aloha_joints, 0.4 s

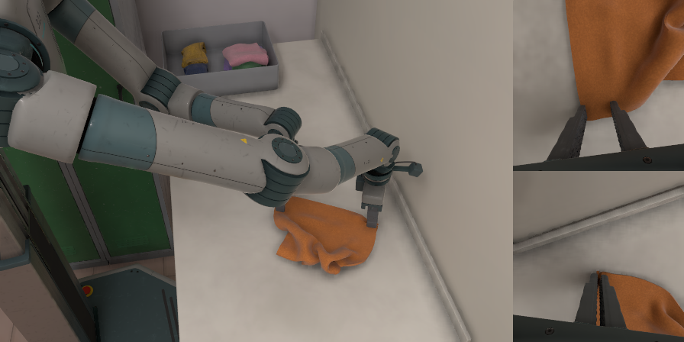R joints 62 14 -87 40 70 -64 -115, 757 -211 17, 8 -5 -100, -57 -82 -1, 5. L joints 31 -7 -45 71 17 -96 10, 563 -75 17, 2 -2 -100, -57 -82 1, 41. Torso joints 936. Base. Camera 258 -855 1029, 20 65 -73, 95 -30 -1
[0.544, -0.124, -0.781, 1.234, 0.295, -1.675, 0.176, 0.32, 1.086, 0.248, -1.516, 0.693, 1.217, -1.118, -2.005, 0.04, 0.936, 0.000, 0.000, 0.000]

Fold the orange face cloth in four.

[0.545, -0.127, -0.782, 1.218, 0.294, -1.664, 0.173, 0.30, 1.084, 0.242, -1.517, 0.679, 1.217, -1.115, -2.013, 0.05, 0.936, 0.000, 0.000, 0.000]
